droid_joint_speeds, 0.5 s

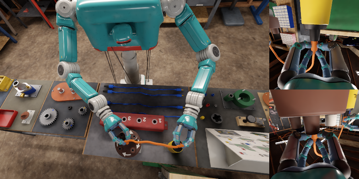R joints 54 15 -47 70 19 -18 -11, 657 52 1042, 74 65 -17, -34 58 74, 16, tips 0 -16 122, 17 0 123, 0 13 121, -9 0 122. L joints 31 46 -30 87 32 -11 -21, 659 286 1025, 91 -39 -12, 18 66 -72, 15, tips 0 17 121, 16 0 122, 0 -12 122, -12 0 123. Torso joints 512. Base. Camera 708 143 1628, -45 -9 -89, -5 100 -8

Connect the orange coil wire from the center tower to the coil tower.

[-0.01, 0.00, 0.01, 0.02, -0.01, -0.01, 0.00, 0.99, 0.000, 0.000, 0.000, 0.000, 0.000, 0.000, 0.000, 0.000, 0.000, 0.000, 0.000, 0.000, -0.02, 0.02, 0.04, 0.07, -0.01, -0.05, 0.01, 1.00, 0.000, 0.000, 0.000, 0.000, 0.000, 0.000, 0.000, 0.000, 0.000, 0.000, 0.000, 0.000, 0.000, 0.000, 0.000, 0.000]
